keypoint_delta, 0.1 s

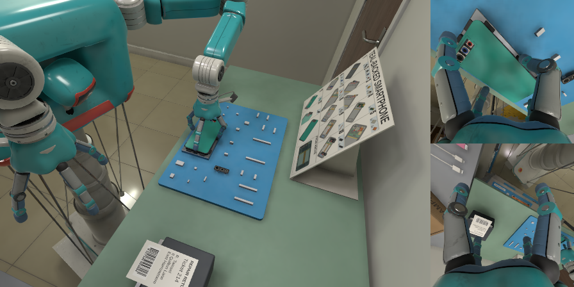R -230 368 256, 0 100 0, 59 0 81, 126, tips 0 -73 123, 72 0 123, 0 72 123, -72 0 123. L 5 550 609, 1 100 1, 94 -1 -34, 76, tips 0 44 123, 86 0 116, 0 -45 123, -86 0 116. Camera 592, 4 70 71, 100 -6 0

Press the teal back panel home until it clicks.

R500500500 L500487501506498496506503496t500500500i504500498m500500500r496500498
